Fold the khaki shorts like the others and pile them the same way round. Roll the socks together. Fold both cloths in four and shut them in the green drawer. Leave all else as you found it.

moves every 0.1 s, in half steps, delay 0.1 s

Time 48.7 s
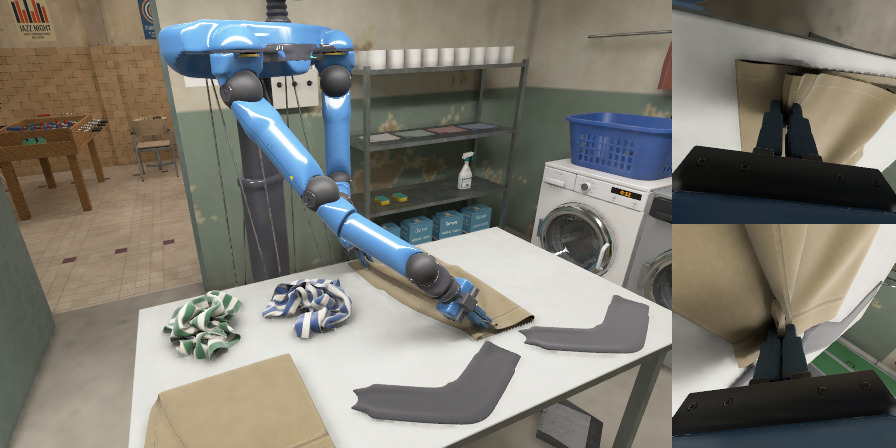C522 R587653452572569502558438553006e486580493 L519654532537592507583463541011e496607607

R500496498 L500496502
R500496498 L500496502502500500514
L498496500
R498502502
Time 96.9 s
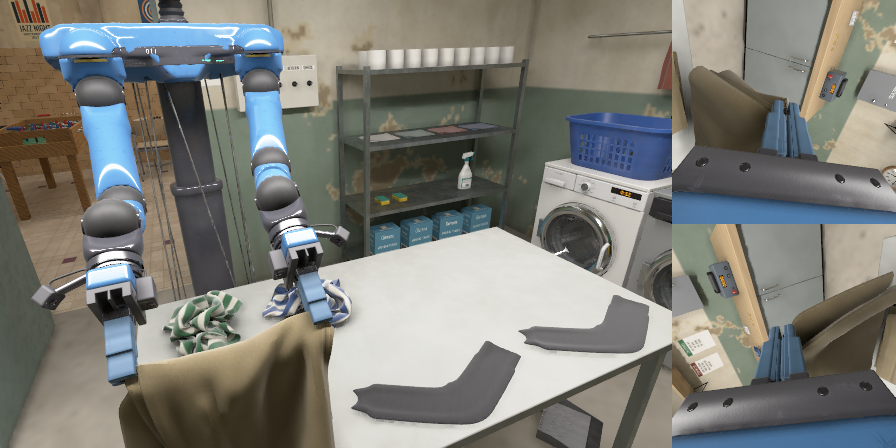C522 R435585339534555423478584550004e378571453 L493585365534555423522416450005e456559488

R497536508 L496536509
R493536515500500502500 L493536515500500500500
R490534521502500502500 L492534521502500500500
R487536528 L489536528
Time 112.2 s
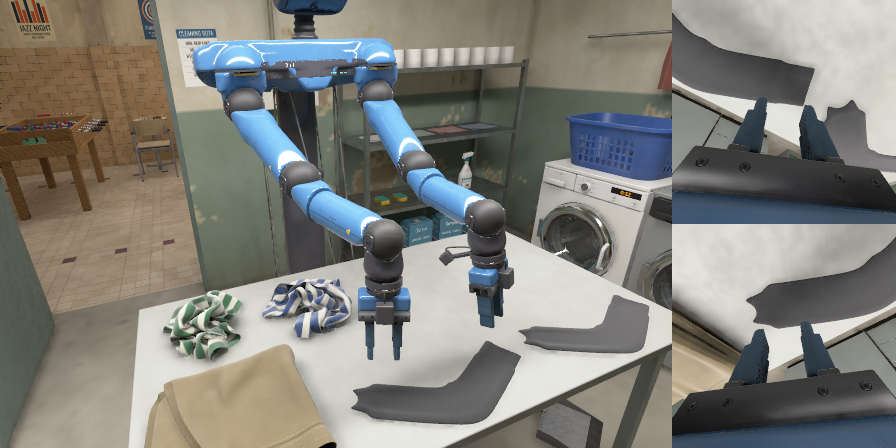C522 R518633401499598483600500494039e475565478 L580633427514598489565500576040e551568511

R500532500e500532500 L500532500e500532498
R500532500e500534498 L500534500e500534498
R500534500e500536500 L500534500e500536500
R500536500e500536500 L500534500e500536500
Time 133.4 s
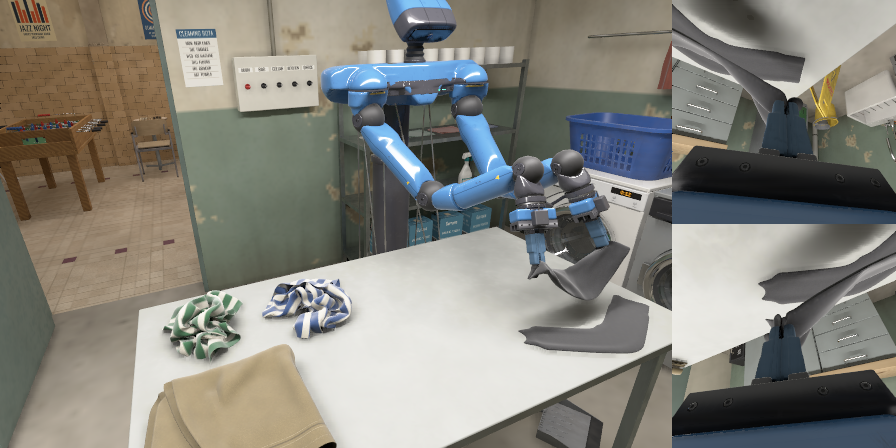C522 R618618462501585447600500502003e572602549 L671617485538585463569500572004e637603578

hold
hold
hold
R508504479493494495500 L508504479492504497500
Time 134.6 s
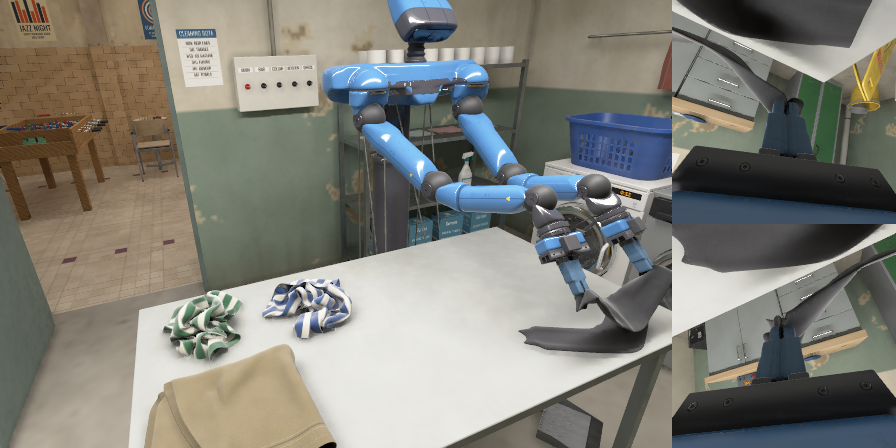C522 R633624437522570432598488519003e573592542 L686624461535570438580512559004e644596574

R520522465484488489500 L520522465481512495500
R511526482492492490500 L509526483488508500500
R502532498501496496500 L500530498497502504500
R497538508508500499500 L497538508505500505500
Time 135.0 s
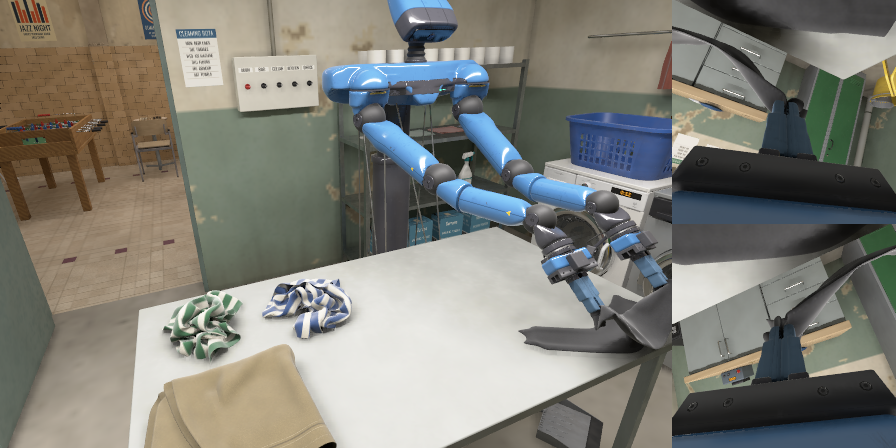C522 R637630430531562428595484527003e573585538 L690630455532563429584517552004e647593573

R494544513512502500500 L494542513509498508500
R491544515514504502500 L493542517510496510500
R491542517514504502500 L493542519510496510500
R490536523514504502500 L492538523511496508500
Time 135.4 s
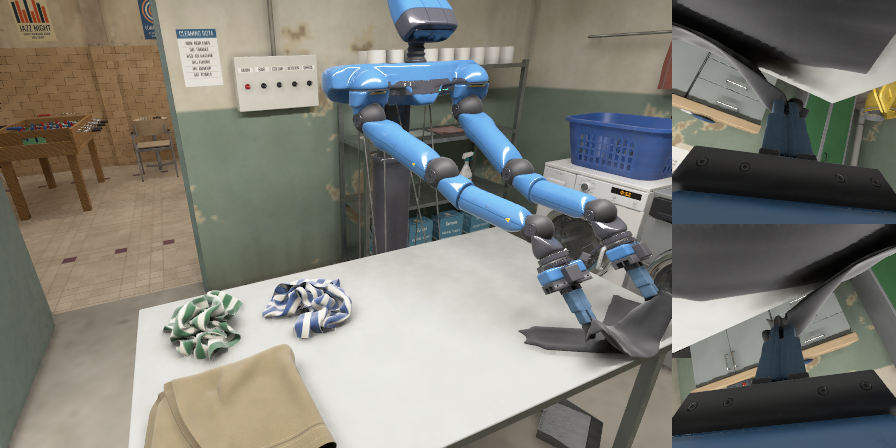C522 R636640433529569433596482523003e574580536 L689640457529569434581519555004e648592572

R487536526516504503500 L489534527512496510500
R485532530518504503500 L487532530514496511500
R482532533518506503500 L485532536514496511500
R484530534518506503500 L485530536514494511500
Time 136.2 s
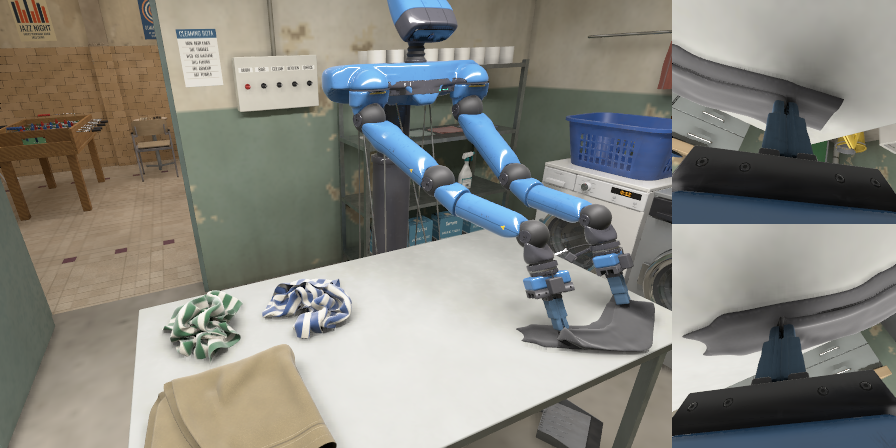C522 R630653446521585452598482511003e573587538 L684653471521585452574519565004e647597575

R497504506504502501500
hold
hold
hold
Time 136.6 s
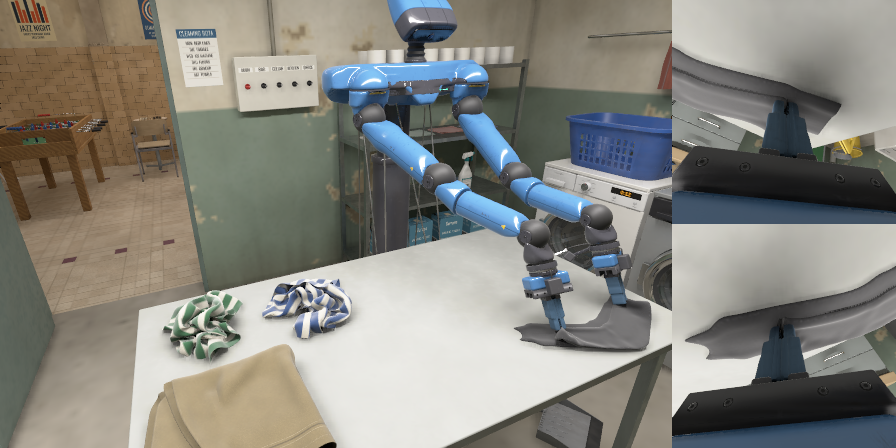C522 R629654447520587454598482509003e573585537 L683654472520587454573518566004e647595575

hold
R496500499 L500498498
L498500498
L498500498
R498500500
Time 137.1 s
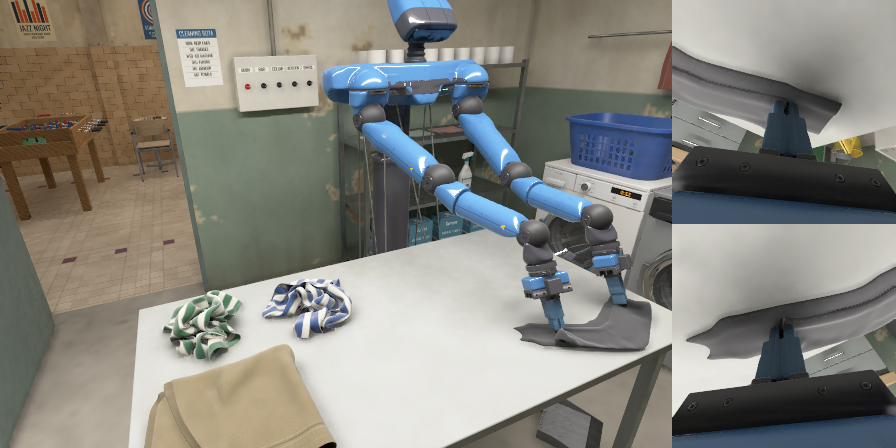C522 R629654447520587454598482509003e573585537 L683654471520587454573518566004e647595574

hold
hold
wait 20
R494492501493496507500 L496492501498498500500
R487482502483492513500 L489486502
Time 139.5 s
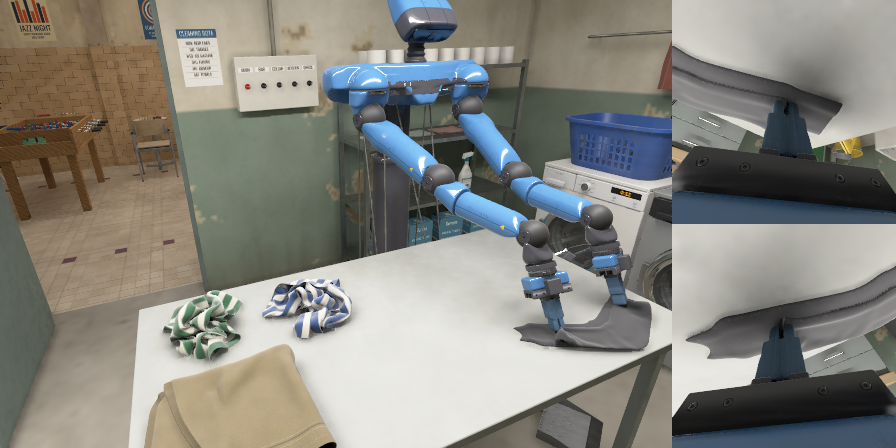C522 R629654446520587454598482509003e573585537 L683654471520587454573518566004e647595574

R481476503481492517500 L487482502498500500500
R479472504481492517500 L485480503496500499500
R481472505481492517500 L485482503
R481478505481492517500 L487486502498500498500
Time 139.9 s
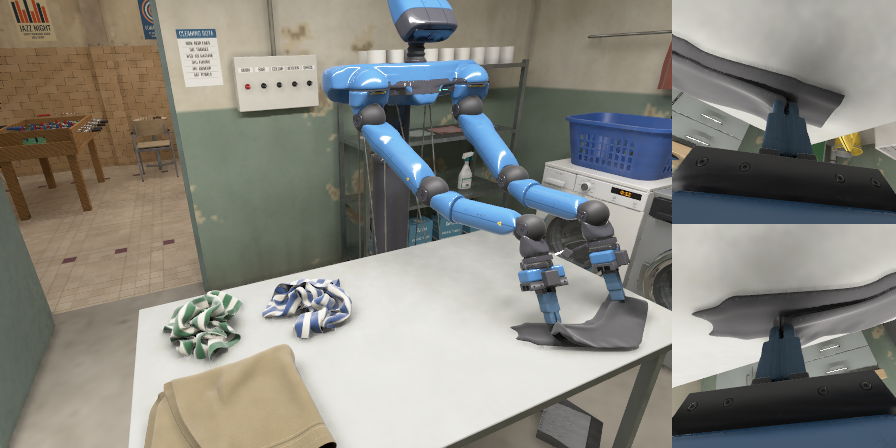C522 R625649447514582444598495517003e570598544 L680650472521585452573519566004e645599576

R481484503481492517500 L492488501
R479490504482494519500 L492494501
R481492505484494522500 L494494499
R483494503486494522500 L494494499
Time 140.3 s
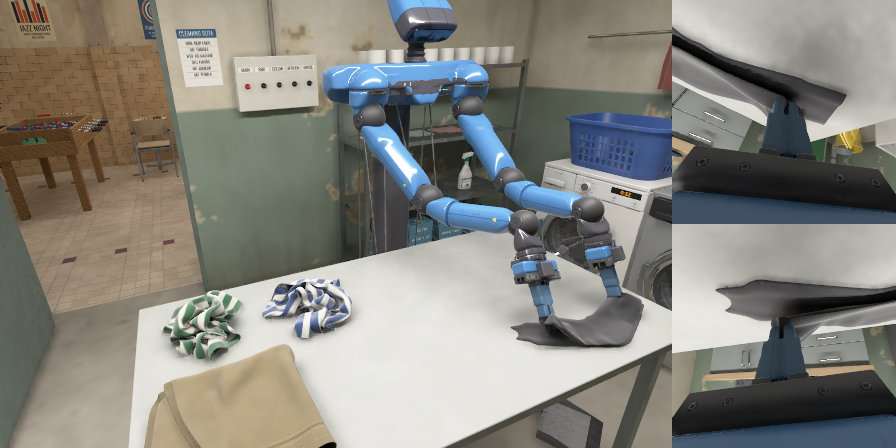C522 R621645448507575434597511522003e568606550 L678648472521585452573519566004e644601577

R490496500487496516500
R498502502490496512500 L502502502
R509512504495498507500 L507508505
R520522504 L513514508
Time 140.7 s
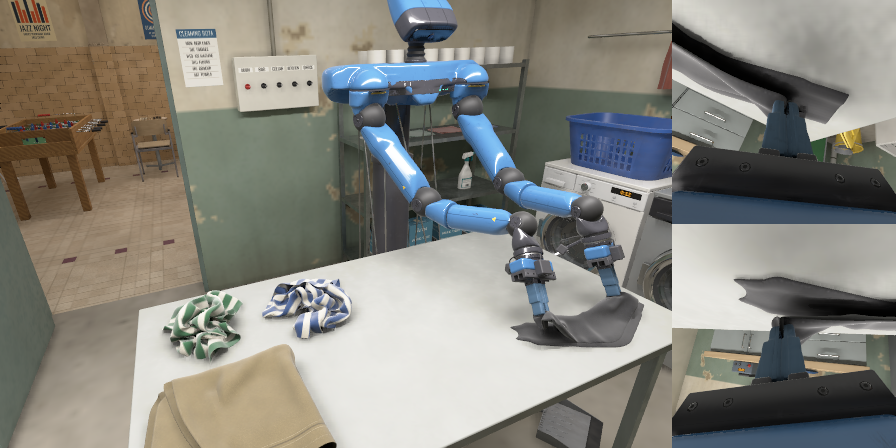C522 R619645448500568427593526524003e568609553 L677648472522585452573519566004e644601577

R526524503 L515518509
R528526503 L515518507
R526522503503500496500 L511516506
R522520504503500494500 L506512503
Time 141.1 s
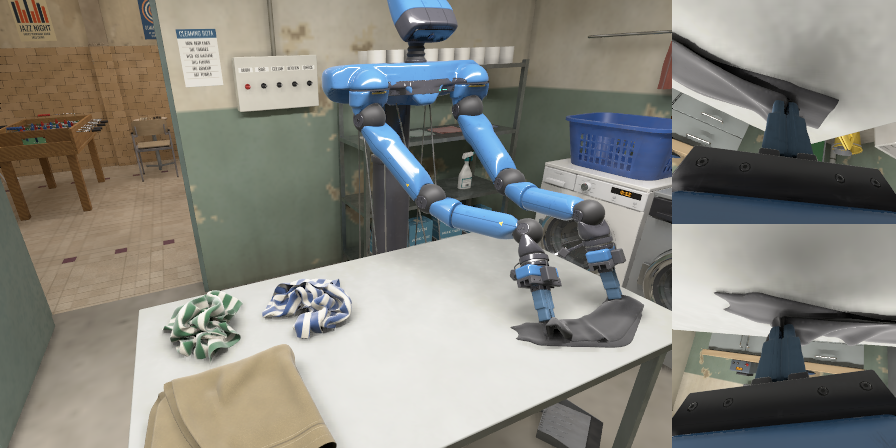C522 R624650449499568427593527524003e572605552 L680651473521585452573519566004e645602578

R514510502 L502506502
hold
hold
L500500500
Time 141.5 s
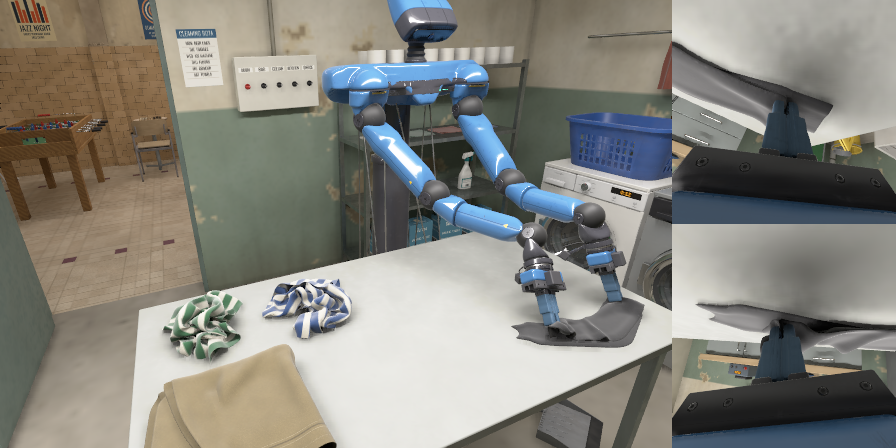C522 R627653449501569427594524524003e574602551 L681653474521585452573519566004e645602579

hold
R500500500500500498510 L500500500500500500510
R496500499500500498506 L502500502500500500506
R494498499501500496515 L505500505500500500515
R492500499 L507500507
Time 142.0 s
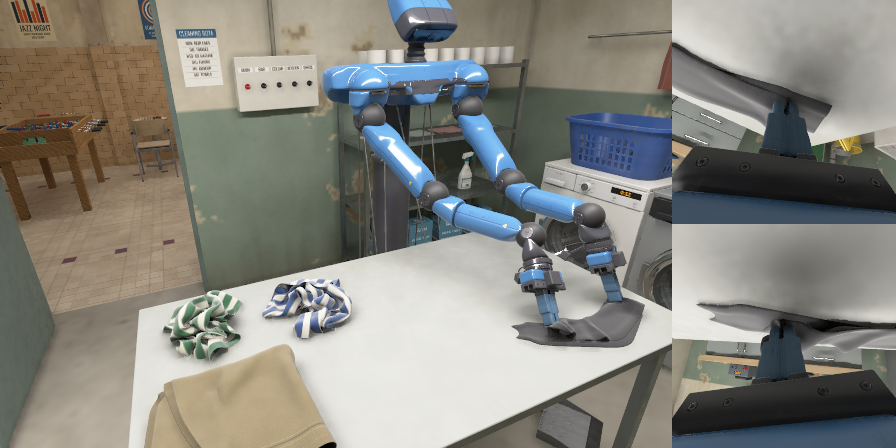C522 R627653449502569428594523524003e573603551 L682653474521585452573519566004e645602579

R490500500503500496524 L507500507500500500524
R490500500503498494500 L507500507
R490500500503498494510 L506500509498500500523
R488500500503500492500 L508500510
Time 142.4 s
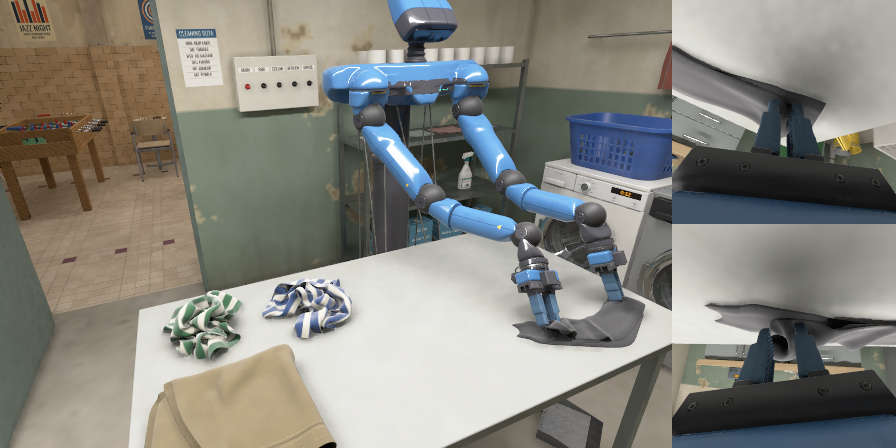C522 R625653449505570429595519525033e571605552 L683654476521585452573519566014e646604580

R488500500503502492506 L507498507500500500529
R488496500508504491500 L503496505502500502500
R490492500514506490505 L502494502504500503505
R492482501516508489500 L502484500
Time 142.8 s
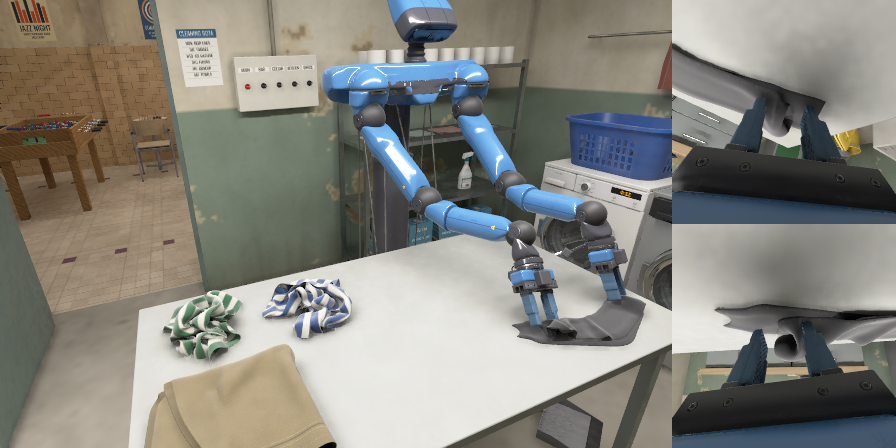C522 R622652449508573432596512524047e568608552 L684653477521585452573519566047e646605581

R493472503519508487504 L500472500504500501505
R493464503521508485500 L500464502506498503500
R493458503521510485504 L500460500504498503504
R493458503521510485500 L500460500504500503500
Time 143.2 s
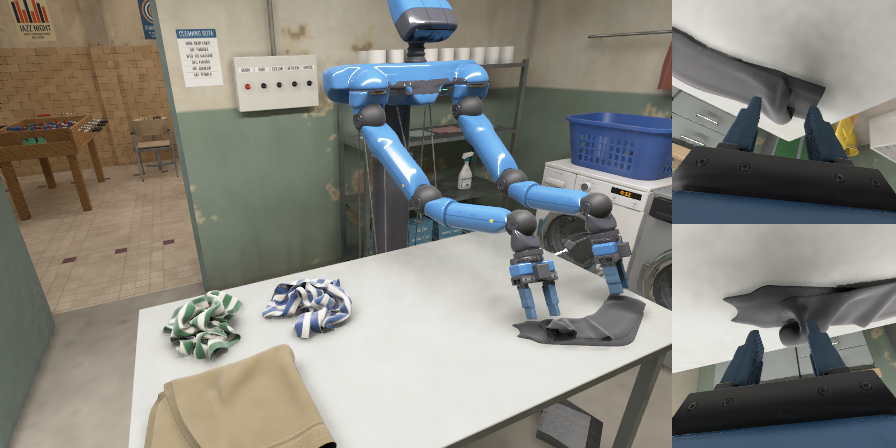C522 R620646449512581443598498518055e567605548 L685647477520587455572518567056e647603580

R495460503521510487505 L500462500504500503504
R495468503521510487500 L500468500504498503500
R497476504521510487500 L498478500506498503500
R500488502514506492500 L498488500504500501500
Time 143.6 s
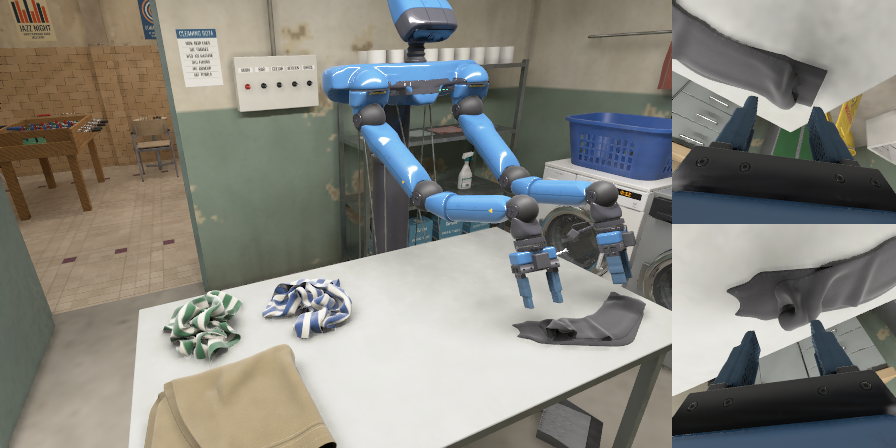C522 R619638450517588455599486509060e566600543 L685640477518589457571518568060e648599578

R500496500 L500496500
hold
hold
L500498502
hold
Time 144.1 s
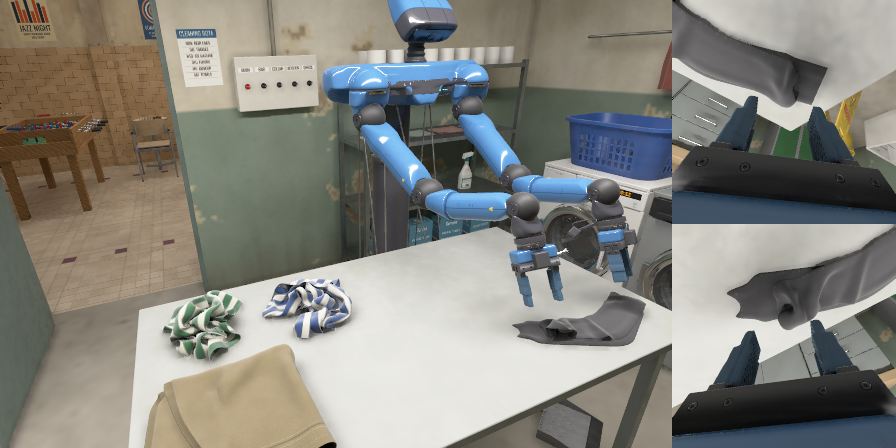C522 R619637450518589459598483507060e566597541 L685639477518589458571517568060e648598576

B501495497
B504483491
B507469483
B510458476
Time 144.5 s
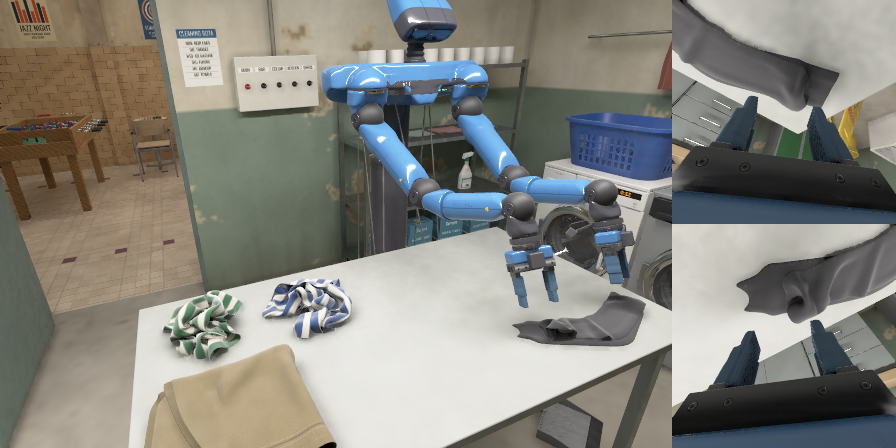C522 R613637447517589458599484505060e562597539 L679638473517589458572518567060e645598574

B510454474
B509459477
B507470483
B504486491
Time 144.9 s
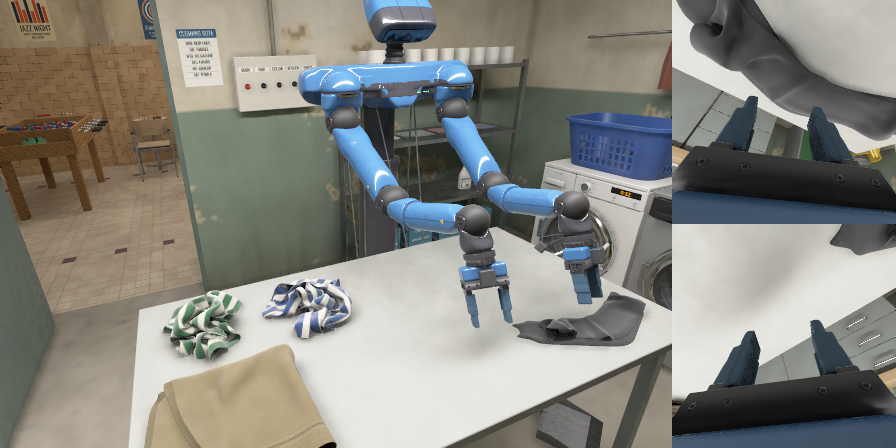C522 R579638431515589457598483498060e539597528 L647639452515589457577516561060e624598557

B503494495
B508490490
B515480482
B520473476
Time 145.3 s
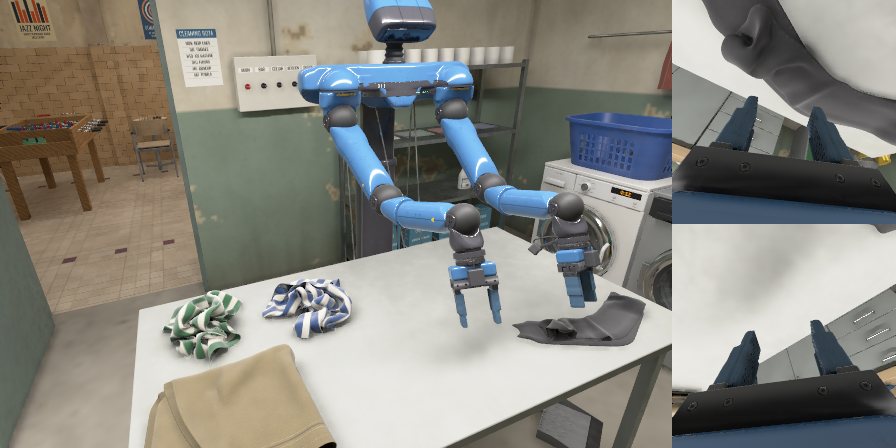C522 R573636428512589456599484495060e531597525 L641638447512589456579518559060e617598550

B521469473
B519472476
B514480483
B507491491
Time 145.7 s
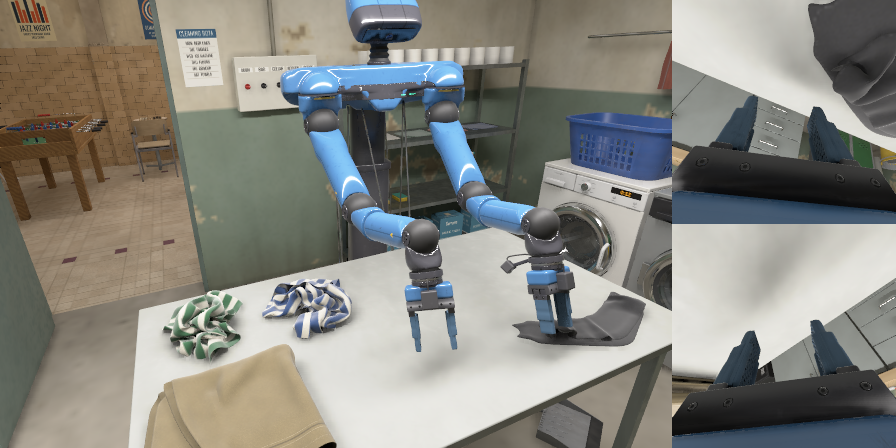C522 R545639412510589456598483487060e513597514 L614639426510589456583516553060e601598533

hold
hold
hold
hold
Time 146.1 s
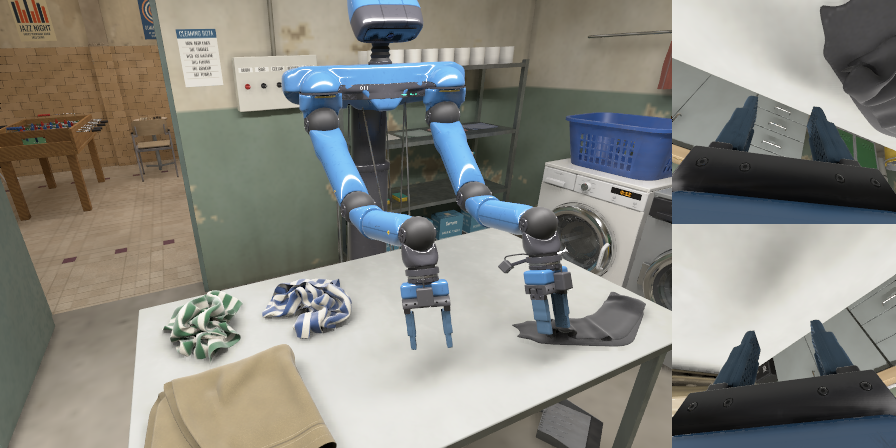C522 R545637413509589455598483487060e510597512 L614638426509589455584517552060e598598530

hold
hold
hold
hold
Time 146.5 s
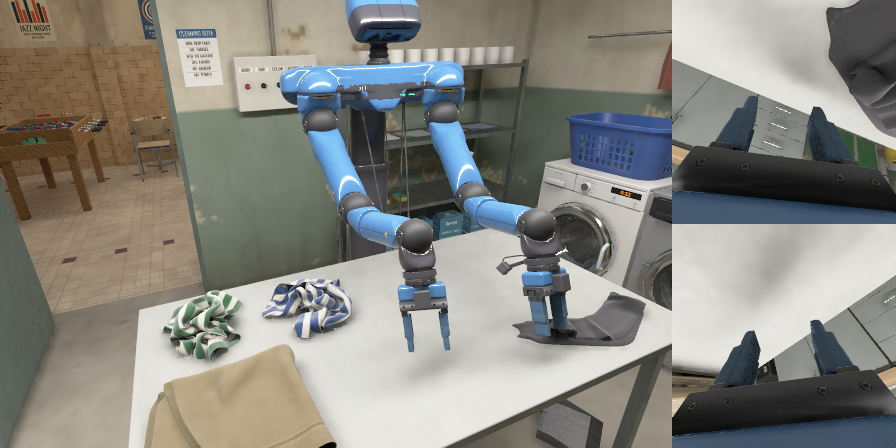C522 R543638412509589456598483487060e510597512 L612639425509589456584517552060e598598530

hold
R498500502500498500500 L500500500500502500504
R489496504499486506500 L499500504504508499500
R480490509496474511500 L502498513509512497507
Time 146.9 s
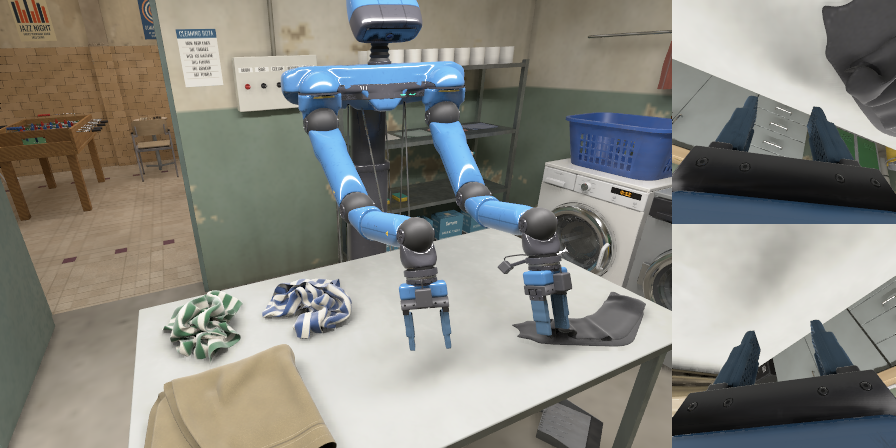C522 R543637412509589456598484489060e510598512 L613639426509589456585517551060e598598530

R475486514496468513500 L505496517509516497500
R471486517496468513500 L509496520509516497503
R464484518496470513500 L511496520511516498500
R462484520496468513500 L509498520511516498503
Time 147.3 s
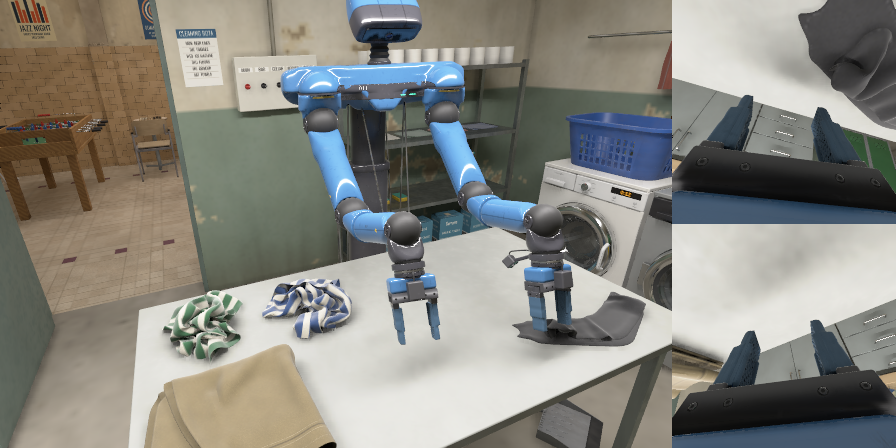C522 R537634415511589455599494513060e507603515 L614638429506592461590512541070e599598530

R462482520496468511500 L508498522510516500500
R458480521498470512500 L508496524510516500503
R457480523498468514500 L510496524509516497500
R457480523496468513500 L512496526509516497504
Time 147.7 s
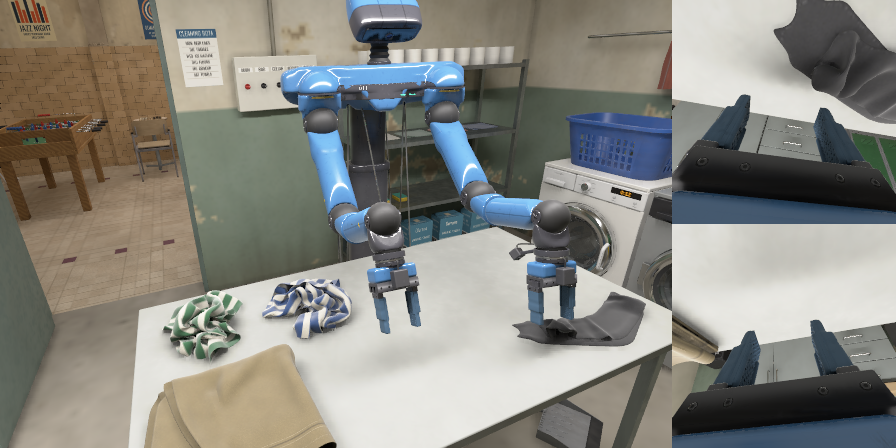C522 R528630420514588455593504537060e502608517 L616638434502595468595508530076e602597530

R457480523496468513500 L512496526511516498500
R457480523496468513500 L510496524511516498503
R458480521496470513500 L510496524511516498500
R460482519498470514500 L510498524511516498503
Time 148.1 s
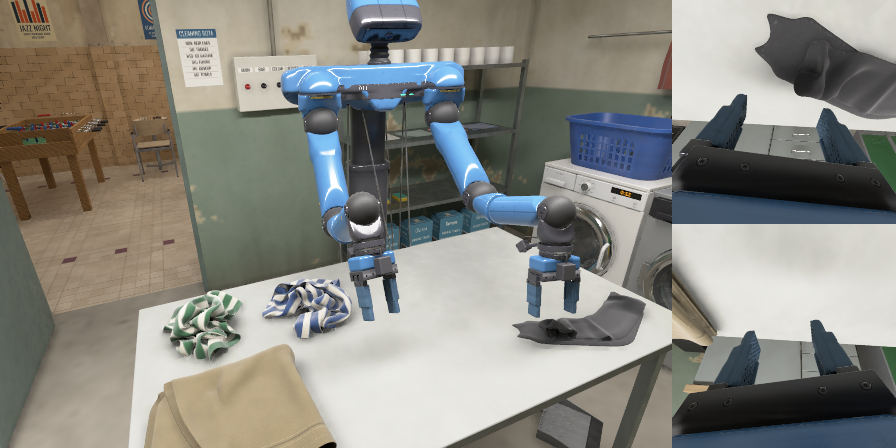C522 R519625425516588456580515558060e496612520 L619637440500597475598504519083e603598531

R464484520498468514500 L510498522511516498500
R466484518496468513500 L509496520511516498503
R469484517496468513500 L507496519509516497500
R471486515496470513500 L507498518509516497503
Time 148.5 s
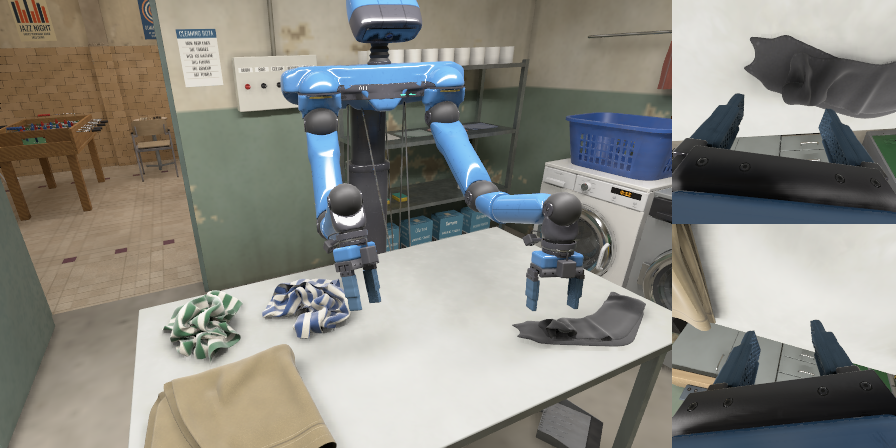C522 R511622429517589457561525575060e492613521 L621636444499598483600502506089e605597531

R477490512496470513500 L506498513511516498500
R484494509498470512500 L504498511511516498500
R493496505499482508500
hold
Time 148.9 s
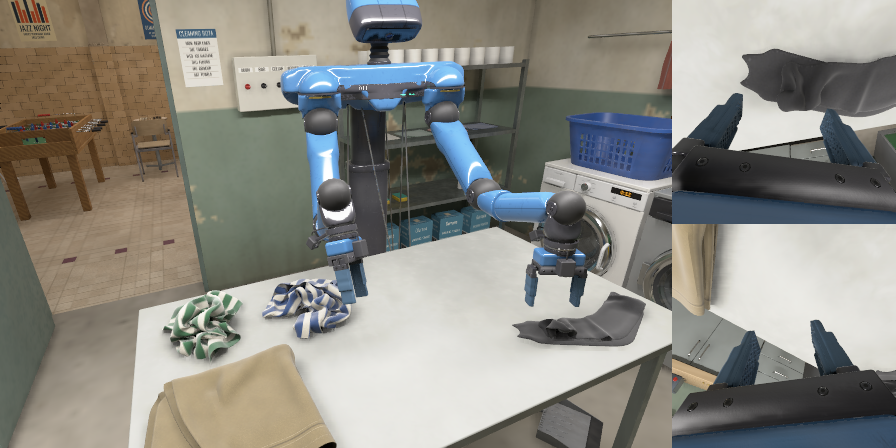C522 R506620432518589458540532586060e489614521 L622636447499599489600500494092e606595530

R500500500500500500500
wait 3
R500498500
R502498500
hold
